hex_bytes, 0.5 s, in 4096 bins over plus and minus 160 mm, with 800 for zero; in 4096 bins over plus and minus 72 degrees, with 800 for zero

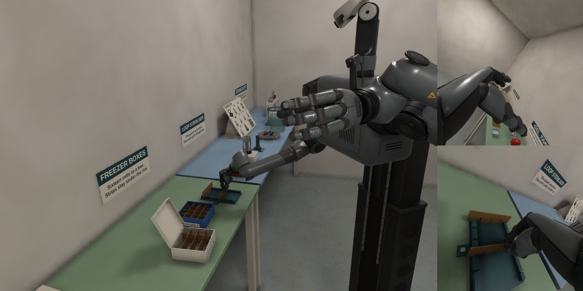R -18 710 1359, -11 99 4, -48 -9 87, 0, tips 17 39 124, 24 54 126, 6 44 75, -13 40 66. L 107 123 488, -98 17 7, 10 24 96, 96, tips 17 13 122, 29 -106 123, 6 -107 125, -18 -107 121. Camera 757, -2 33 94, 100 7 0

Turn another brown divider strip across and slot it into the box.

8238375D6800800800FFF8188A27BF7F076E7B18008027C48037F97C6800800800800800800000800800800800800800800800800800800800
